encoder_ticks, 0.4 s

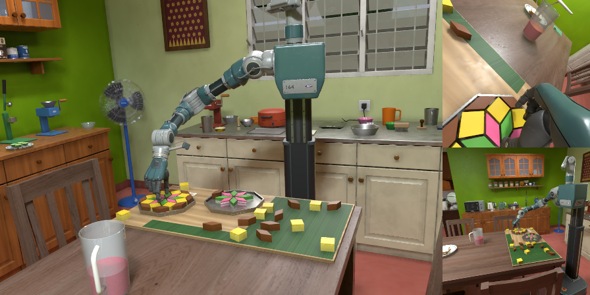R joints -16 63 1 89 64 -42 -2, 426 -483 822, -9 0 -100, 100 0 -9, 37, tips 15 11 124, 15 83 126, 7 43 74, -9 41 66, -21 39 59. Torso joints 780. Base. Camera 1658 109 1302, -94 -27 -22, -26 96 -6
1860,2761,2059,3057,2779,1571,2023,37,15,11,124,15,83,126,7,43,74,-9,41,66,-21,39,59,780,0,0,2048

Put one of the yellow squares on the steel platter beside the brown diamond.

2104,2697,1981,2817,2738,1559,2012,37,15,10,124,15,83,125,7,43,74,-10,41,66,-21,39,59,780,0,0,2048
